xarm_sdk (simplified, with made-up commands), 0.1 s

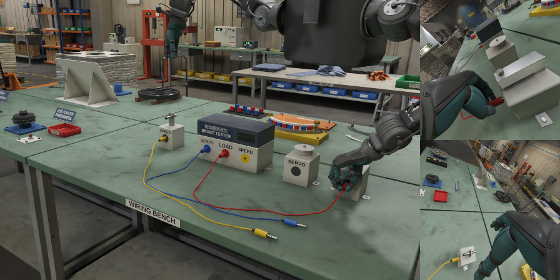R 365 -459 391, 8 3 -100, -42 -91 -6, 96, tips 15 -12 123, 21 106 124, 4 106 125, -13 107 122. L 232 254 59, -5 -2 -100, -34 94 -1, 8, tips 13 -35 124, 24 -59 126, 6 -57 125, -10 -42 56. Base. Camera 1195 766 536, -61 -72 -32, -77 64 1
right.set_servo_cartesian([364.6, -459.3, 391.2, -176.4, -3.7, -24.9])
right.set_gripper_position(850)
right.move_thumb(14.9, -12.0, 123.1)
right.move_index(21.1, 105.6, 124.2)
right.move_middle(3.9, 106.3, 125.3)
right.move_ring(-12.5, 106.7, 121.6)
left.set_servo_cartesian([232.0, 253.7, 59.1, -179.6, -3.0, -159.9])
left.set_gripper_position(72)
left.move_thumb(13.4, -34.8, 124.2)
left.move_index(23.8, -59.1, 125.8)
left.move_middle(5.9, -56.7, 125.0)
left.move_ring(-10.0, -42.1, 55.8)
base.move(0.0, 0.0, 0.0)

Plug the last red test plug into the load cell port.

right.set_servo_cartesian([363.0, -459.5, 390.8, -176.5, -3.6, -24.9])
left.set_servo_cartesian([224.7, 252.1, 58.1, -179.9, -3.8, -160.3])
left.set_gripper_position(0)
left.move_thumb(17.1, -56.6, 115.4)
left.move_index(21.8, -47.3, 121.7)
left.move_middle(6.0, -47.2, 120.0)
left.move_ring(-10.0, -42.1, 55.7)
base.move(-0.2, -0.1, 0.0)
